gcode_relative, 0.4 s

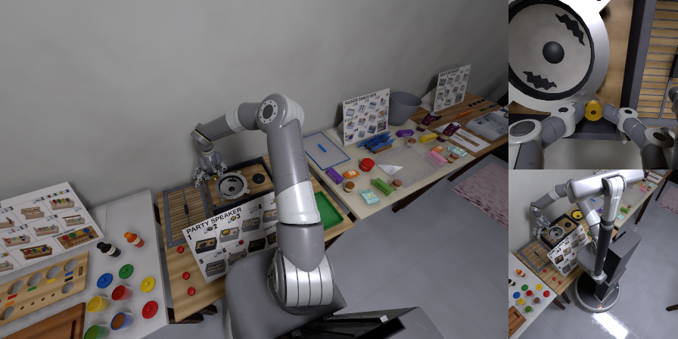R 652 139 166, 0 0 -100, -5 100 0, 19, tips 0 -22 175, 30 102 173, 0 20 178, -30 102 173. Base. Camera 13 132 940, 61 -21 -77, -32 -95 0

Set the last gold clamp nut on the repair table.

G91 G1 X-14.8 Y-43.8 Z42.8 A0.0 B0.0 C0.0 S4.6
M100 (index) 0.0 -1.0 0.7
M100 (ring) 0.0 -1.0 0.7
